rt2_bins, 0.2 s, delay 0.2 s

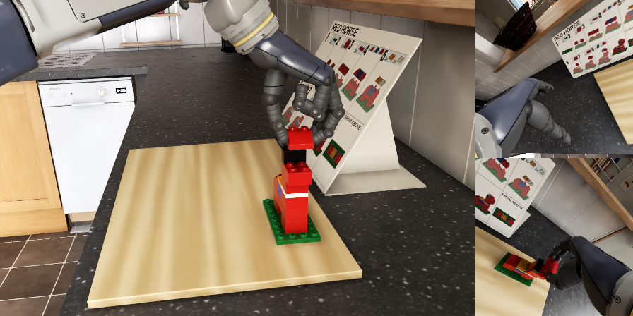R 569 -426 1069, 0 0 -100, 96 -29 0, 26, tips 15 27 124, 23 68 125, 6 68 125, -10 42 56, -22 42 51. L 536 147 1218, 0 0 -100, -100 0 0, 96, tips 15 12 123, 21 -106 124, 4 -106 125, -13 -107 122, -28 -104 102. Base. Camera 286 -906 1253, 35 86 -36, 92 -39 -3

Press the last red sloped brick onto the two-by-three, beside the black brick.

0 127 127 123 131 126 129 226 128 128 128 128 128 128 128 128 128 128 128 128 128 128 128 128 128 128 128 128 128 0 128 128 128 128 128 128 128 128 128 128 128 128 128 128 128 128 128 128
